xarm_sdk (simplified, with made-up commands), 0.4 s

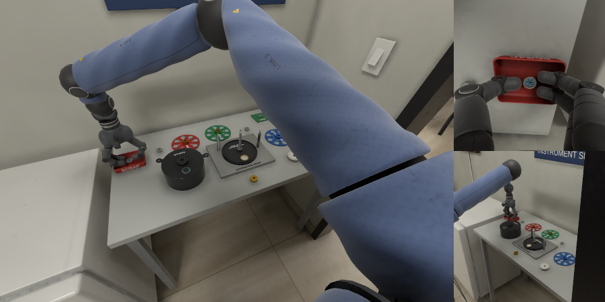R 755 253 17, 0 0 -100, -18 98 0, 27, tips 0 -25 159, 15 23 160, -15 25 160. Base. Head -13 43. Camera 137 -20 568, 71 -17 -68, -23 -97 0
arm.set_servo_cartesian([755.2, 253.3, 17.2, -179.9, 0.0, -169.9])
arm.set_gripper_position(150)
arm.move_thumb(0.0, -25.4, 158.5)
arm.move_index(15.2, 23.2, 160.4)
arm.move_middle(-15.2, 24.6, 159.6)
base.move(0.0, 0.0, 0.0)
head.move(-13.5, 42.5)

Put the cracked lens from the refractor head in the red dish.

arm.set_servo_cartesian([755.3, 253.2, 21.4, -179.8, -0.2, -169.8])
arm.set_gripper_position(181)
arm.move_thumb(0.0, -27.9, 159.7)
arm.move_index(15.2, 25.0, 160.6)
arm.move_middle(-15.2, 27.1, 162.0)
